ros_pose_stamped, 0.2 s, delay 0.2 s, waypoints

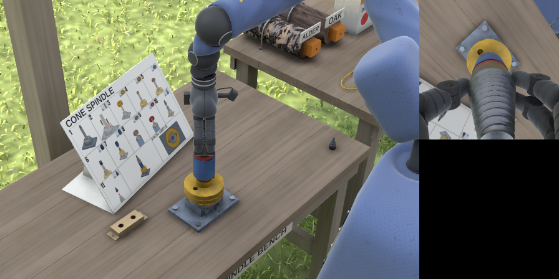R 657 -95 238, -1 2 -100, -72 69 2, 48, tips 0 -35 176, 15 37 178, -15 35 178. Base. Camera -255 856 1297, 53 -57 -62, -73 -69 1
pose: {position: {x: 0.6568, y: -0.0946, z: 0.2377}, orientation: {x: 0.391, y: -0.920, z: -0.010, w: 0.003}}
gripper: {position: 0.0482}
thumb: {thumb_x: 0.0000, thumb_y: -0.0347, thumb_z: 0.1761}
index: {index_x: 0.0152, index_y: 0.0369, index_z: 0.1780}
middle: {middle_x: -0.0152, middle_y: 0.0351, middle_z: 0.1778}
base: {forward: 0.0000, left: 0.0000, turn_left: 0.000}

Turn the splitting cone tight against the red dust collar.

pose: {position: {x: 0.6539, y: -0.0974, z: 0.2377}, orientation: {x: 0.027, y: -1.000, z: -0.008, w: 0.000}}
gripper: {position: 0.0334}
thumb: {thumb_x: 0.0000, thumb_y: -0.0110, thumb_z: 0.1686}
index: {index_x: 0.0152, index_y: 0.0169, index_z: 0.1728}
middle: {middle_x: -0.0152, middle_y: 0.0179, middle_z: 0.1737}
base: {forward: 0.0000, left: 0.0001, turn_left: 0.001}
